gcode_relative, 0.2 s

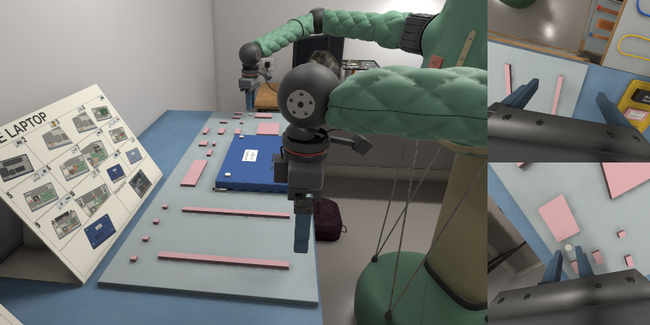R 657 -446 52, 0 0 -100, 53 85 0, 26. L 753 471 133, 0 0 -100, 30 95 0, 110. Base. Camera 921 911 467, -15 -89 -44, -98 18 -1

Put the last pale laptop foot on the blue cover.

T1 G91 G1 X0.0 Y-0.7 Z-15.4
